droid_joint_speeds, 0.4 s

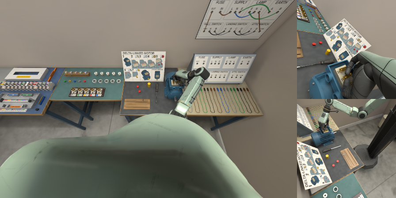R joints 16 30 79 36 -91 -60, 701 -41 188, 4 4 -100, 63 77 5, 4, tips 19 39 129, 27 71 131, 8 53 86, -14 49 78. Torso joints 752. Base. Camera 92 20 914, 46 15 -88, 31 -95 0

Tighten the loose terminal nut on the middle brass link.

[0.00, 0.01, -0.01, 0.00, 0.00, 0.00, 1.00, -0.005, 0.021, -0.002, 0.004, -0.018, -0.003, 0.000, 0.000, 0.000, 0.000, 0.000, 0.000, 0.000, 0.000, 0.000, 0.000]
